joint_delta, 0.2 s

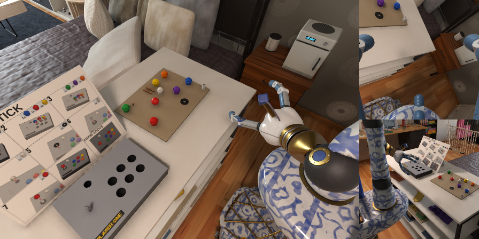R joints -68 -7 -2 143 -56 83 -140, 316 67 1097, 63 -62 -47, -64 -75 14, 130, tips 0 -73 147, 63 36 147, -63 36 147. Torso joints 525. Base. Camera 255 485 1505, 38 -48 -79, -76 -65 3

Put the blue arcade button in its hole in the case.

R500500500500500500500484t500507499i491495499m509495499
